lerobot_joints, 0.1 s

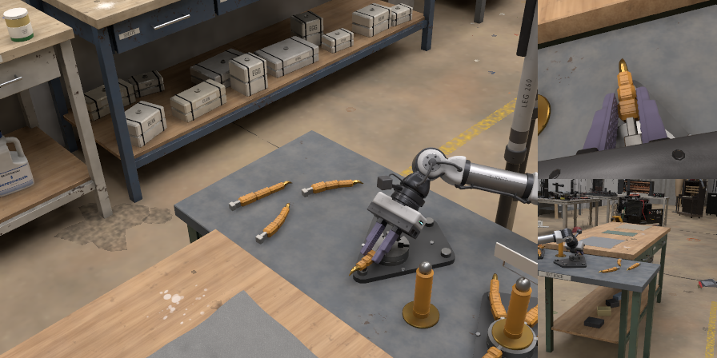R joints -15 69 81 96 153 70 -58, 853 -350 908, 73 -30 -62, -39 -92 0, 21. Torso joints 633. Base. Camera 1889 -35 1875, -72 -38 -58, -43 90 -6
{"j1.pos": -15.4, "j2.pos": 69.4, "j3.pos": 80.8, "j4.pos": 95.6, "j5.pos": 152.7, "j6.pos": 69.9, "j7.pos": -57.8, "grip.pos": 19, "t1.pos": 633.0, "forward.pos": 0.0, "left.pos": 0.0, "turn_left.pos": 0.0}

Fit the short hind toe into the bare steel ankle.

{"j1.pos": -15.6, "j2.pos": 69.0, "j3.pos": 81.2, "j4.pos": 95.6, "j5.pos": 153.2, "j6.pos": 69.6, "j7.pos": -57.9, "grip.pos": 0, "t1.pos": 633.1, "forward.pos": 0.0, "left.pos": 0.0, "turn_left.pos": 0.0}
